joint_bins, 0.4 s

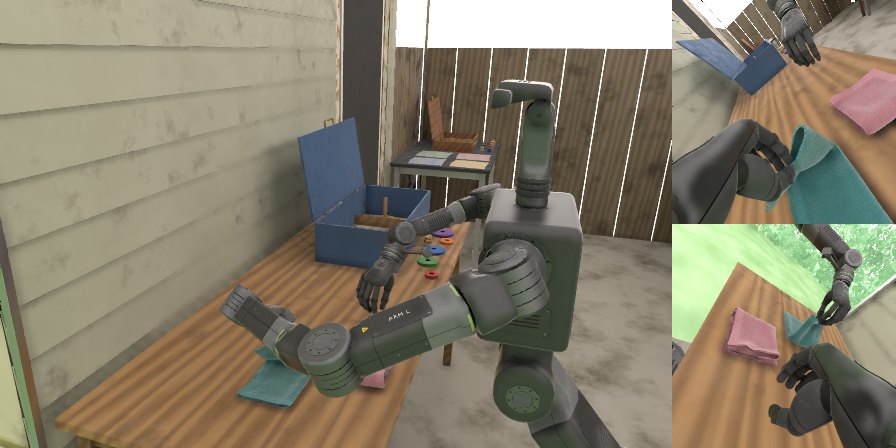R joints 55 73 -75 116 101 -39 -43, 365 -212 882, 5 13 -99, 33 93 14, 29, tips 15 25 124, 21 69 125, 4 69 125, -13 69 122, -28 71 109. L joints 65 28 -67 65 109 -64 -68, 538 68 887, 1 -21 -98, -1 98 -21, 1, tips 17 -42 122, 21 -59 125, 4 -58 125, -13 -54 121, -27 -57 109. Torso joints 319. Base. Camera 15 1083 1572, 33 -89 -31, -94 -35 1

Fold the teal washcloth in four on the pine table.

128 128 128 128 128 128 128 78 128 128 128 128 128 128 128 128 128 128 128 128 128 128 128 109 133 147 107 149 118 86 0 128 128 128 128 128 128 128 128 128 128 128 128 128 128 128 128 128 128 128
